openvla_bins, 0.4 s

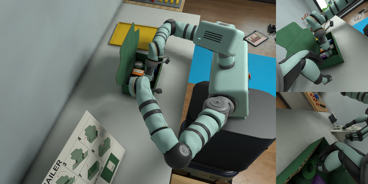R 44 -36 1228, -16 55 82, -29 77 -57, 17, tips 12 24 104, 18 54 105, 4 54 105. L 18 3 1084, 8 59 81, 16 79 -59, 40, tips 13 -13 104, 17 -66 105, 3 -66 105. Base. Camera 1812, 1 -60 -80

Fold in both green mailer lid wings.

127 102 94 128 128 128 56 128 128 128 128 128 128 128 127 128 128 128 128 128 128 128 126 128 128 128 128 128 128 128 128 128 128 128 128
